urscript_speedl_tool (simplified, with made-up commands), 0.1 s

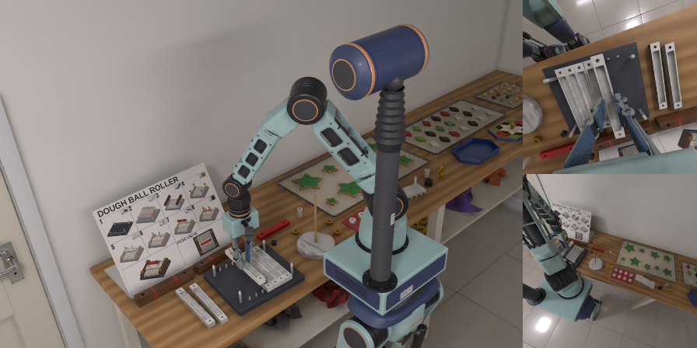R -123 1109 1310, -1 100 0, -81 -1 -58, 22. Base. Camera 1210, -3 52 85, 100 6 0

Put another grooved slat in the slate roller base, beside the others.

speedl(in_tool([-0.004, -0.006, 0.064, 0.00, 0.00, 0.00]), a=5)
rq_move(237)
set_base([0.000, 0.000, 0.00])
